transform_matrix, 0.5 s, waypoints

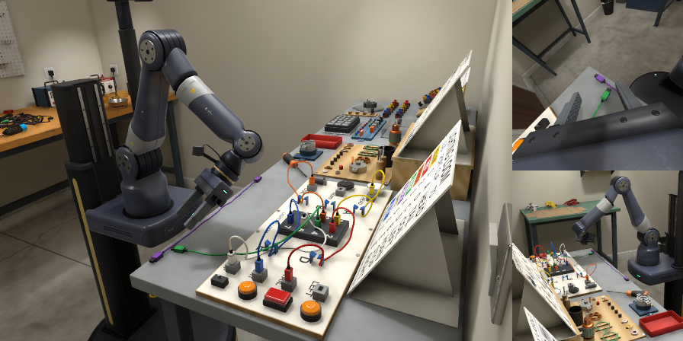R 384 -186 90, -45 -64 -63, -80 59 -3, 66. Base. Camera 924 -781 511, -46 81 -37, 88 48 -6
matrix: -0.389 -0.804 -0.449 0.384 -0.491 0.593 -0.638 -0.186 0.780 -0.028 -0.626 0.090; gripper: 0.066
base: 0.000 0.000 0.000

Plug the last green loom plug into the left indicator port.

matrix: -0.324 -0.823 -0.468 0.379 -0.473 0.569 -0.673 -0.192 0.819 0.004 -0.573 0.067
